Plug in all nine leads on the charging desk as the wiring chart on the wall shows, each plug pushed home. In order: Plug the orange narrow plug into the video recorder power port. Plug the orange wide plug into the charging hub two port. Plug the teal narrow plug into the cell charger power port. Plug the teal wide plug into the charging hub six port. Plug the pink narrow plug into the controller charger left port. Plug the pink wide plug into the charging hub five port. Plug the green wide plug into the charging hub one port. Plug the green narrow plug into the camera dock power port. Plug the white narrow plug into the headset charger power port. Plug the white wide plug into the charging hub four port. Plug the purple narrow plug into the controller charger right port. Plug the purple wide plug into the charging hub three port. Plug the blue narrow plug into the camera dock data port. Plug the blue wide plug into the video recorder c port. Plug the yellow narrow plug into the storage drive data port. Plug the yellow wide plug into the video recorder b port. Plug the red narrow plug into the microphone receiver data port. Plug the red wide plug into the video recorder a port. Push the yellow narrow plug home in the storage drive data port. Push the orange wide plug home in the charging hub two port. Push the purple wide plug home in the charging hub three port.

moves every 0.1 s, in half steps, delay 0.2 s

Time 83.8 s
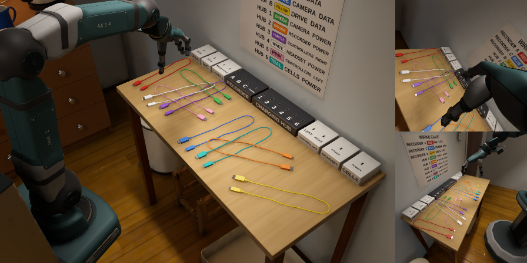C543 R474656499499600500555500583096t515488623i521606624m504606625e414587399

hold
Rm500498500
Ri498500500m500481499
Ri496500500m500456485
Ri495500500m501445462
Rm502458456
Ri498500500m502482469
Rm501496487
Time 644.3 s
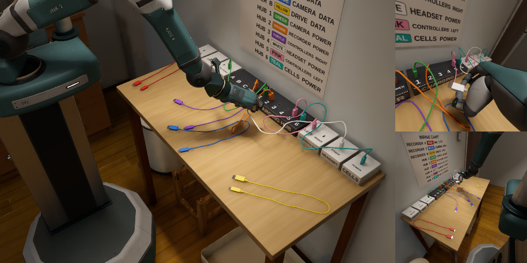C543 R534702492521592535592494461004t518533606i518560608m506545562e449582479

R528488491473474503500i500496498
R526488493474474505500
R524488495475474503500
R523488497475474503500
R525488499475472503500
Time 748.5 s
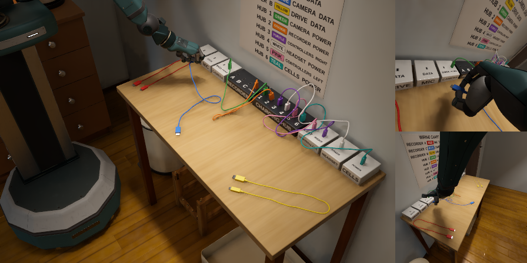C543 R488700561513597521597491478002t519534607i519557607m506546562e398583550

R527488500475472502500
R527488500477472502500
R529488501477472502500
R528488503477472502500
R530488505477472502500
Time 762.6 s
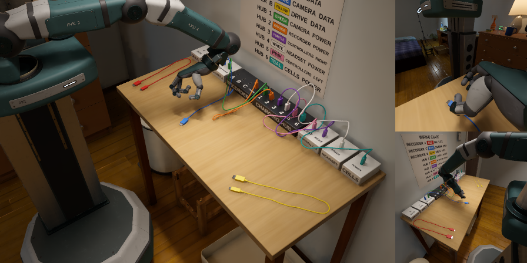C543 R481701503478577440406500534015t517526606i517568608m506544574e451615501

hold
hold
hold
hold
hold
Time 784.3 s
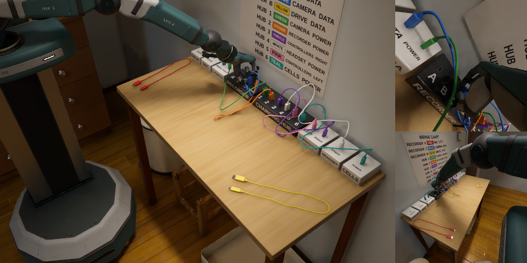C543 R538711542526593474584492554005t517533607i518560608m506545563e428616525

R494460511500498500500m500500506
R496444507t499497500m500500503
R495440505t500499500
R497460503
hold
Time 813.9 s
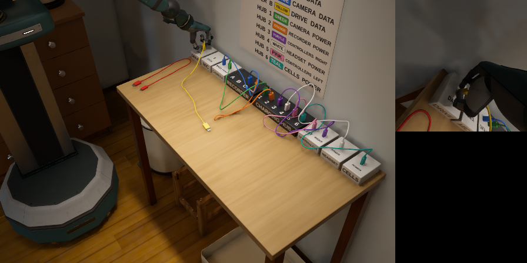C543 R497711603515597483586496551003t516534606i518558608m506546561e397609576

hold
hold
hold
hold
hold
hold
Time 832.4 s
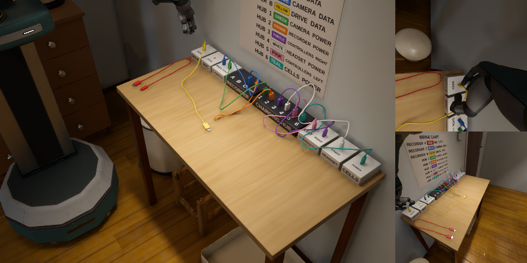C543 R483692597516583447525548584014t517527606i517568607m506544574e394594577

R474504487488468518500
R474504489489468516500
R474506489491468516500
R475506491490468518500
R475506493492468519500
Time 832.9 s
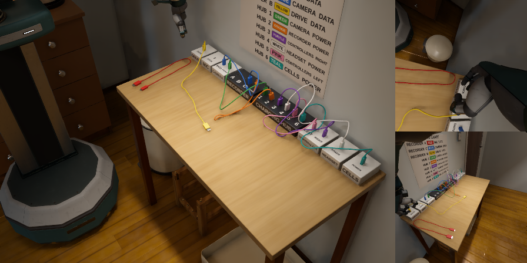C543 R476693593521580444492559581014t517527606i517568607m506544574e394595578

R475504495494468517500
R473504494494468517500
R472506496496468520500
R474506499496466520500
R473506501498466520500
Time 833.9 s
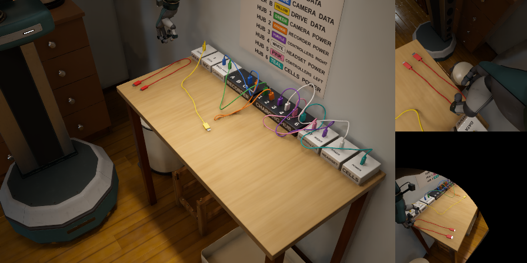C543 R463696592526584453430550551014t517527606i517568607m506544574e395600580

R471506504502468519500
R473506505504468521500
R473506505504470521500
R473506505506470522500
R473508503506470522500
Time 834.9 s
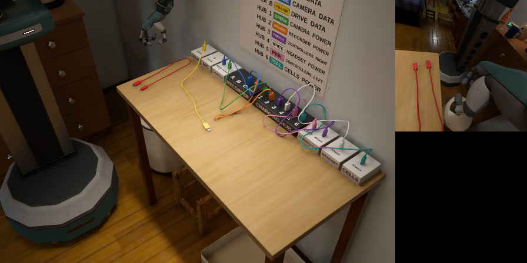C543 R447700595512596474401514503014t517527606i517568607m506544574e395607584

R475506503510474522500
R484504501507484514500
hold
hold
hold
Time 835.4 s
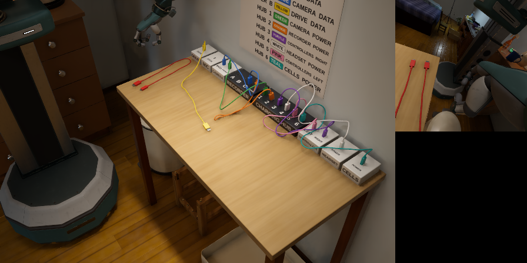C543 R442701596502598483401500486014t517527606i517568607m506544574e395610585

R500500500
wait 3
R500500498 B502500500
B508500500
B517500500
R500500498500500502500 B526500500
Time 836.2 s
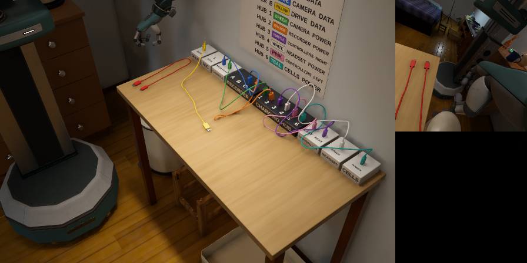C543 R443701595502598483401500486014t517527606i517568607m506544574e395610583

B534500500
B542500500
B549500500
B555500500
B560500500
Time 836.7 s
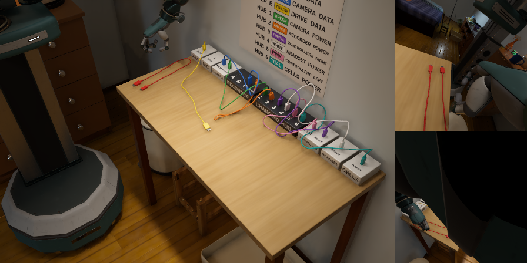C543 R453701579502598482401499486014t517527606i517568607m506544574e406611567

B565500500
B569500500
B571500500
B571500500
B571500500
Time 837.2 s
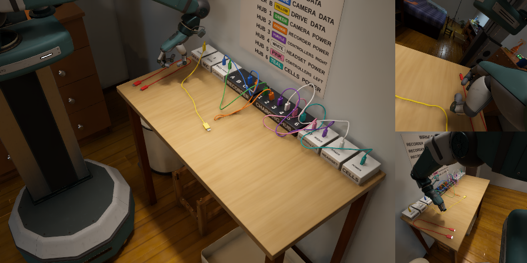C543 R472701550501598482401499486014t517527606i517568607m506544574e425611538

B570500500
B568500500
B563500500
B559500500
B553500500
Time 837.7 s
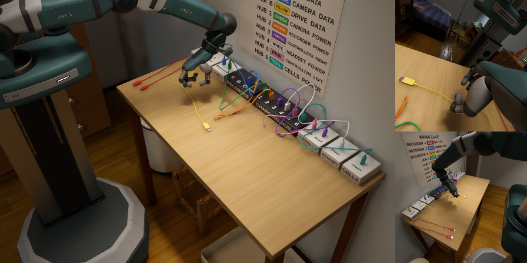C543 R492701519501598482401499486014t517527606i517568607m506544574e445611507

B547500500
B539500500
B531500500
B522500500
B514500500
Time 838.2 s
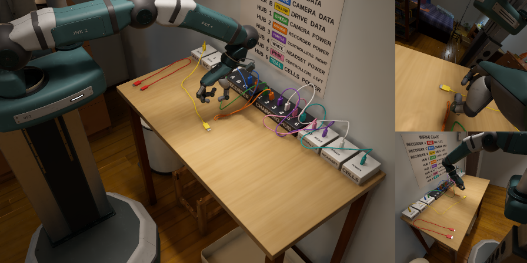C543 R505701499501598483401499486014t517527606i517568607m506544574e458611488

hold
hold
hold
hold
hold
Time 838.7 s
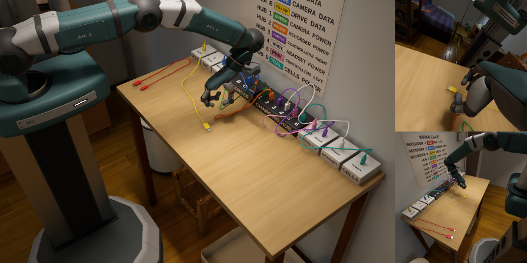C543 R507701497501598482401499486014t517527606i517568607m506544574e460611485

R481538502500498500500
R463576503500496498500
R463578503500496498500
R473554503
R485528501
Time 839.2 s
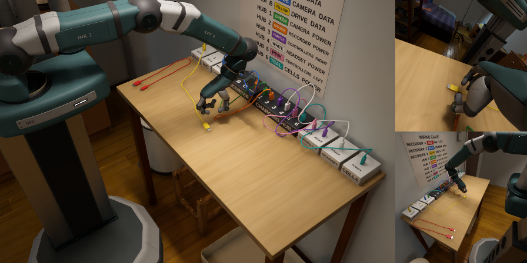C543 R501713497502598483401499484014t517527606i517568607m506544574e459613486

hold
hold
hold
R489510492510490502500i500499500
R480522486516482503500
R484524487512486500500
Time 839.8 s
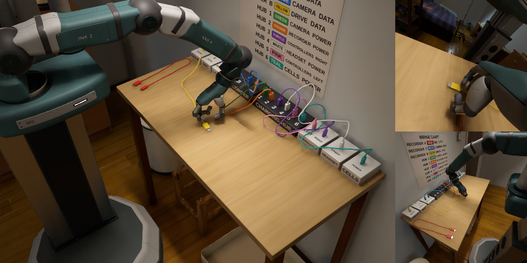C543 R500717497503599483401500483014t517527606i517568607m506544574e459613486

R491522494506494501500
R496518499502498500500
R500512500
R500506500
hold
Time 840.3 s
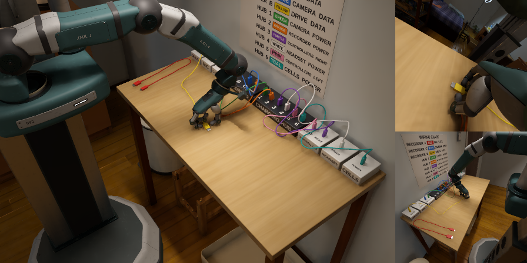C543 R497723495503600491403500475014t517527606i518567607m506544574e459613486

Ri500500501
hold
Rt500505501i500496501
hold
Rt500504500i500495500
Rt500502500i500495500
Rt500502500i500495500
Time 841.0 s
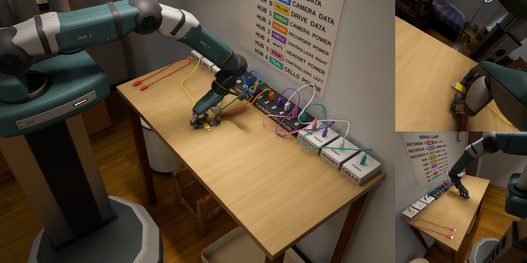C543 R497723495503600491403500475009t517530607i518564608m506543574e459613486

Ri500495500
Rt500499500i500499500
Rt500501499i500498499m500500498
Rt501503498i501496498m500500497
Rt501504498i501496498m500500497
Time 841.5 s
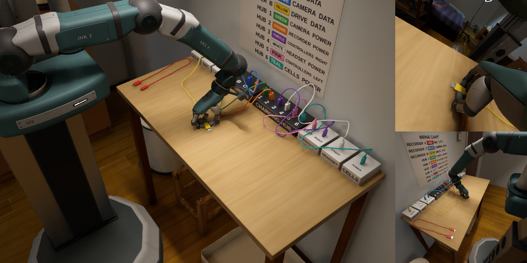C543 R497723495503600491403500475006t517531606i518561607m506543574e459613486

Rt500505498i501494498m500500497
Rm500500497
Rm500500497
Rm500500497
Rm500500497
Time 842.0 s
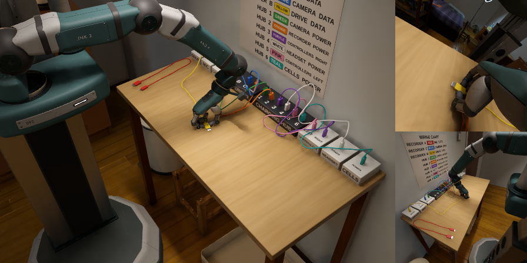C543 R497723495503600491403500475005t518532606i518561607m506544569e459613486

hold
R498504500498502500500m500500497
R483504505490510498500
R467504512480518496500
R458504516476522495500m500501498
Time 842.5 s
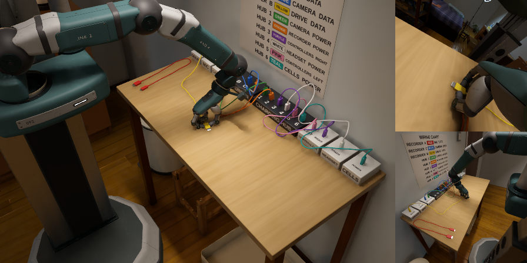C543 R495723495503599488403500478005t518532606i518560607m506544564e459613486

R456504515474522497500
R458504514474520499500
R459504512474520499500
R456504514474518499500
R456504514473516501500
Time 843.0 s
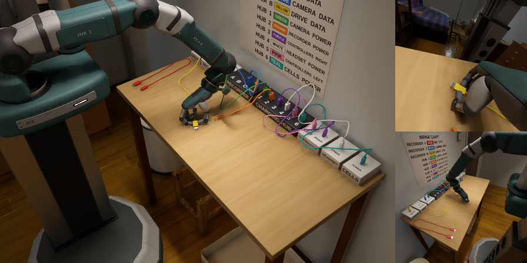C543 R485723499502594465400500496005t518532606i518560607m506545562e456612493

R458504514475514503500
R461506512475512503500
R467506510473514503500
R478504506471516502500
R489506502471516504500
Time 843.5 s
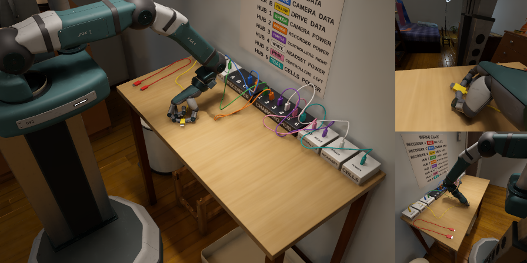C543 R474723501495583445400500509005t519532606i518560607m506545562e453617498

R496506501470516506500
R498506500468516506500
R498506500470514506500
R498504500479510504500
hold
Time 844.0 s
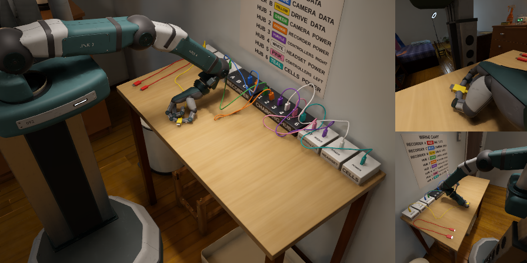C543 R473722501482565426403499523005t518532606i518560607m506545562e451637498

hold
hold
Rt500507497i502492496
Rt500508496i502491495
R496498501t500509496i501490495
R496492501498502498500i501490495
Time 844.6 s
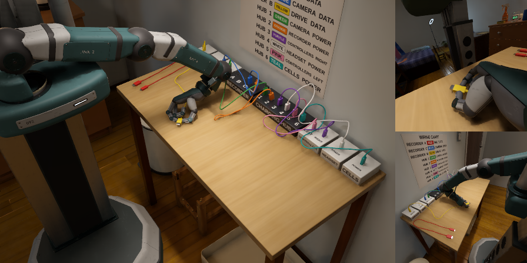C543 R473722501480562424403500525005t518533606i519560608m506545562e450641497

R498488500495506487500
R500486500491514474500t500506498i501492497
R500486500488518469500t500505498i501493497
R502486500488520469500t501506497
R502486498490520469500t501507497i502492496
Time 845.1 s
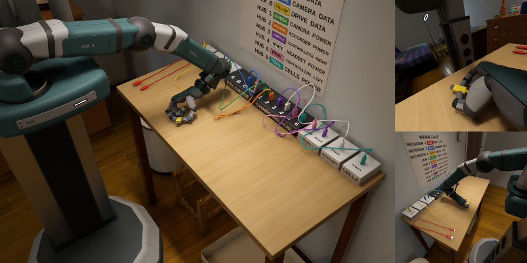C543 R473720501483561422406513531005t517533606i518560608m506545562e452627499

R502486498492522470500t501508496i502491495
R502486498492522470500t501507497
R502486498492524470500t500506497i501493496
R503488496493524472500t500503498i500495497
R503488496493524472500t500504498i501494497
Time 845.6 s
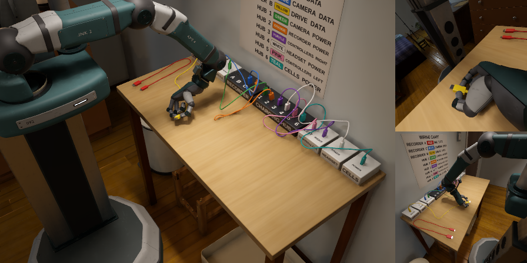C543 R473716501484558420421542546005t518533606i519560608m506545562e453611498

R503488496495526473500t500503498i501495497
R502486498495526473500
R502488498495528474500
R505490497497528475500
R507490497497528475500t500503499
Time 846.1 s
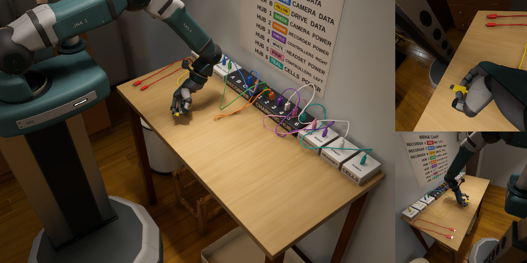C543 R473713501480558421447562558005t517533606i518560608m506545562e452598496

R507488497499528475500
R505490497499530477500
R504490499499530477500
R506490499500530478500
R509490498500530478500
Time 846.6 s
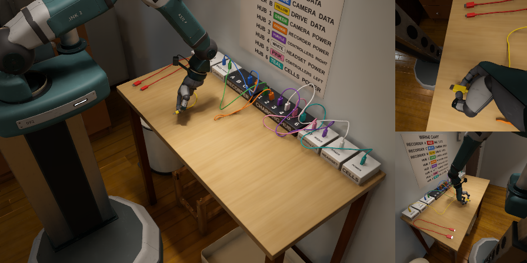C543 R474711500472561426480572567005t517532607i518560608m506545562e451588493

R507492497502532478500
R507492497502532478500
R506492499504532478500
R506492499504532480500
R507492497504532480500
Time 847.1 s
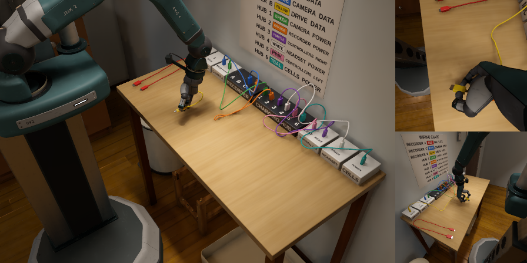C543 R476709501465569436515571569005t517532607i518560608m506545562e448579489

R509494498506532481500
R509492498506532481500
R506492499508532481500
R508492500508532481500
R508494500509532484500
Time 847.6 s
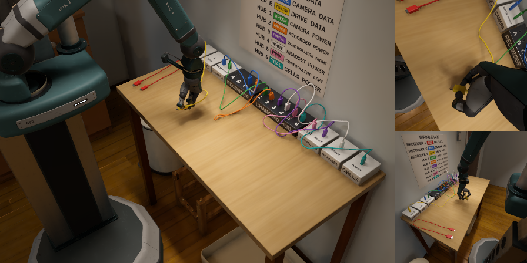C543 R478707501461578451547562563005t517532607i518560608m506545562e446572486

R509494498509532484500
R509494498512532482500
R509494498512532482500
R509494498513532484500
R510494500513532484500
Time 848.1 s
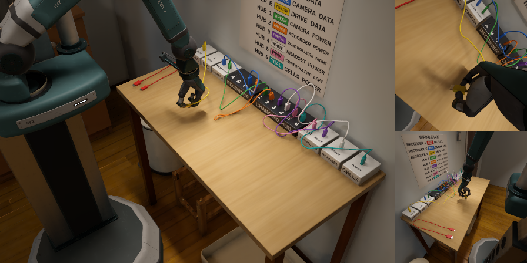C543 R480706501463588471573547549005t517532607i518560608m506545562e444567482

R508496500515530485500
R509496498515530485500
R509494498517532485500
R509494498517530485500
R509496498519530486500
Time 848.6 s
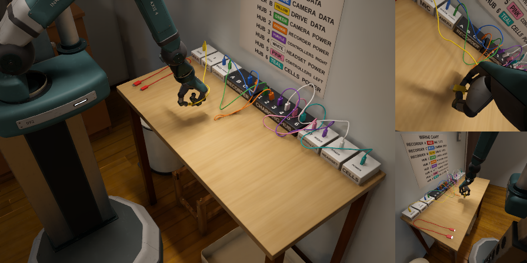C543 R483705502471595493590530530005t517532607i518560608m506545562e443564480

R508496500519530486500
R508496500521528488500
R511496498521528488500
R511496498523528486500
R509496498523528486500
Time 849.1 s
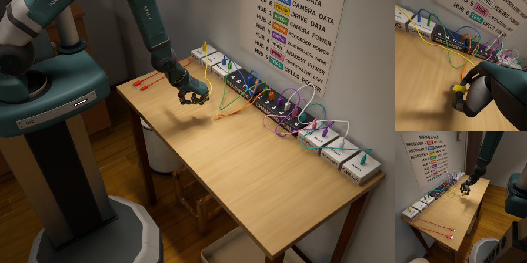C543 R486704503484597517599515508005t517532607i518560608m506545562e443564479

R509496498525526487500
R510496500525526487500
R508498500527524487500
R509496498527524487500
R509496498529524488500t501505498i501494498
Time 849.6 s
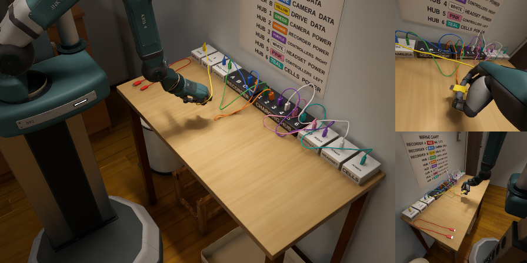C543 R490702504503592540599504485005t517532607i518560608m506545562e446568479

R511496498529522488500t501506497i501493497
R510496500527520489500t501507497i501492497
R506498499518512493500t501508496i501491496
R500500498509506498500t501510495i502490495
hold
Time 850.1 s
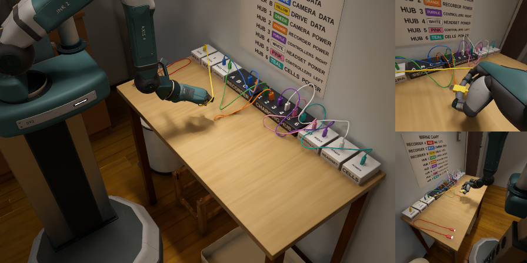C543 R493701505521578559594500467005t517532607i518559608m506545562e450574480

hold
R500498498
B499500500
B493500500
B482500500
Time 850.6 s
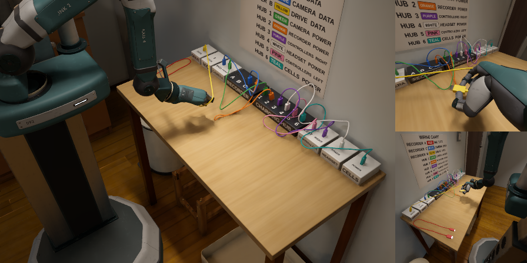C543 R493701505522577560594500465004t517533607i519559608m506545562e450574480

B469500500
B458500500
B450500501
B443500501
B437500500
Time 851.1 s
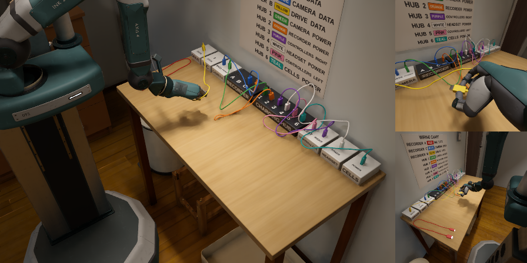C543 R485701517522577560594500465004t517533607i519559608m506545562e440574494

B434500500
B433500500
B435500500
B438500500
B444500500
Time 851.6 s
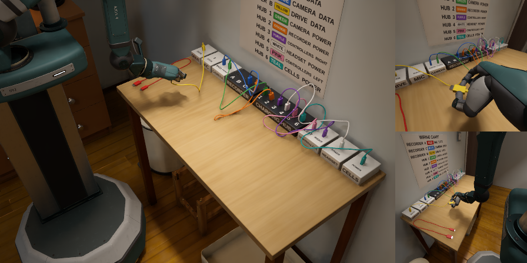C543 R466701546522577560594500465004t517533607i519559608m506545562e421574523

R500500498 B451500500
B460500500
B471500501
B483500501
hold
